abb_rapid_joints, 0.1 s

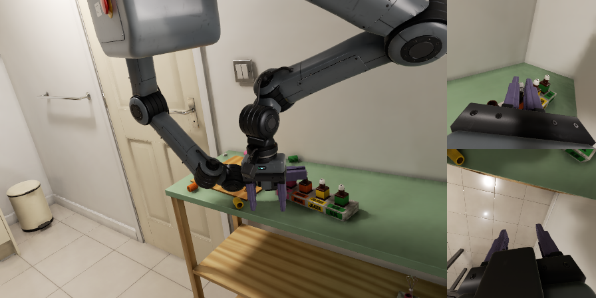R joints 61 23 -124 124 -65 -47 144, 150 -121 123, 0 0 -100, 71 -71 0, 60. L joints -2 18 -69 69 40 27 -153, 359 -8 92, 82 -57 -1, -57 -82 0, 14. Torso joints 656. Base. Camera -231 -683 538, 42 83 -36, 86 -50 -14
T_ROB_R: MoveAbsJ [60.7,23.4,-123.9,124.5,-65.4,-47.3,143.8], vmax, fine, tool0;
T_ROB_R: g_MoveTo 60.0;
T_ROB_L: MoveAbsJ [-1.9,17.9,-69.4,69.2,40.5,27.3,-152.8], vmax, fine, tool0;
T_ROB_L: g_MoveTo 14.4;
Set_torso [656.5];
Set_base [0.0,0.0,0.0];

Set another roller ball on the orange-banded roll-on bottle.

T_ROB_R: MoveAbsJ [60.7,23.4,-123.9,124.5,-65.3,-47.4,143.7], vmax, fine, tool0;
T_ROB_L: MoveAbsJ [-1.9,17.6,-69.3,68.5,40.5,27.7,-152.7], vmax, fine, tool0;
T_ROB_L: g_MoveTo 0.0;
Set_base [-0.1,0.0,0.0];
